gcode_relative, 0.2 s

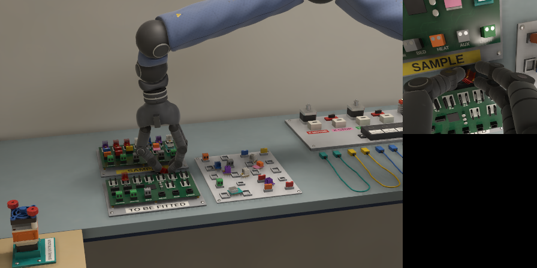R 916 -62 23, -9 -4 -100, -85 -52 9, 15, tips 0 -19 177, 15 18 178, -15 18 178. Base. Camera 6 1234 774, 48 -78 -39, -85 -52 -1

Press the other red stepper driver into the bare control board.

G91 G1 X0.0 Y0.1 Z-0.7 A0.0 B0.0 C0.0 S15.6
